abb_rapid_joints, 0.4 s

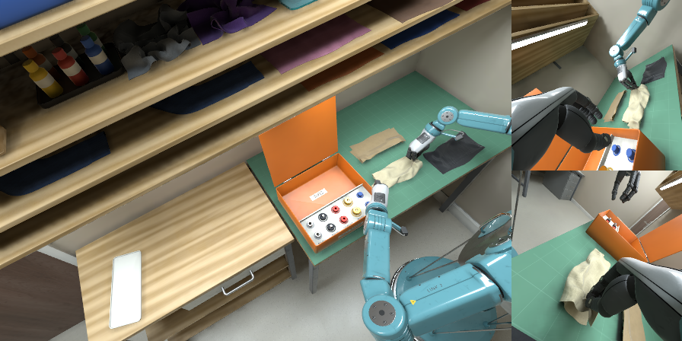R joints 53 19 -57 58 84 -63 -67, 517 -87 51, 0 2 -100, 7 100 2, 0, tips 16 36 124, 20 44 123, 7 44 124. L joints 17 77 -41 125 59 -12 4, 412 229 187, 31 -29 -91, -65 63 -42, 31, tips 15 -24 124, 21 -70 125, 4 -70 125. Torso joints 366. Base. Camera 115 719 1178, 54 -14 -83, -47 -87 -16
T_ROB_R: MoveAbsJ [53.0,18.7,-56.7,57.6,83.6,-63.2,-66.9], vmax, fine, tool0;
T_ROB_R: g_MoveTo 0.0;
T_ROB_R: Set_thumb [16.0,35.5,123.9];
T_ROB_R: Set_index [20.4,43.9,123.3];
T_ROB_R: Set_middle [6.6,44.5,124.0];
T_ROB_L: MoveAbsJ [16.7,77.4,-41.5,124.9,58.7,-12.5,3.8], vmax, fine, tool0;
T_ROB_L: g_MoveTo 31.1;
T_ROB_L: Set_thumb [15.1,-24.0,124.2];
T_ROB_L: Set_index [20.8,-70.2,125.4];
T_ROB_L: Set_middle [4.0,-69.9,125.5];
Set_torso [366.4];
Set_base [0.0,0.0,0.0];

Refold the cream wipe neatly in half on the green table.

T_ROB_R: MoveAbsJ [56.4,15.1,-55.8,49.9,84.7,-64.8,-70.5], vmax, fine, tool0;
T_ROB_R: Set_thumb [17.3,57.1,115.7];
T_ROB_R: Set_index [19.1,31.6,117.0];
T_ROB_R: Set_middle [4.6,39.5,120.9];
T_ROB_L: g_MoveTo 31.3;
T_ROB_L: Set_thumb [15.2,-23.7,124.3];
T_ROB_L: Set_index [20.8,-70.3,125.4];
T_ROB_L: Set_middle [4.1,-69.8,124.8];
Set_base [-0.2,0.0,0.0];
